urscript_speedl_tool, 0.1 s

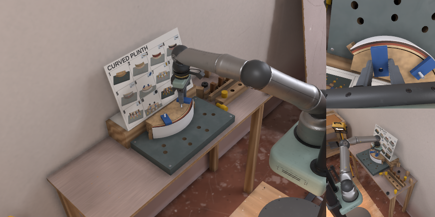R 16 962 1261, -1 100 0, -35 0 -94, 29. Base. Camera 1958, -5 63 78, 100 7 0

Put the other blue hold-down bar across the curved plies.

speedl(in_tool([0.002, 0.007, 0.021, 0.00, 0.00, 0.00]), a=5)
rq_move(255)
set_base([0.000, 0.000, 0.00])
